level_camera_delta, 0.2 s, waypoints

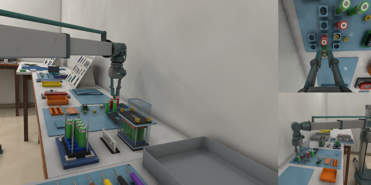R -110 209 1002, 0 100 0, -87 0 -49, 17. Base. Camera 1086, 2 19 98, 100 -9 0

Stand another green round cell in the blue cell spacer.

R500468499500500500494 B500500500
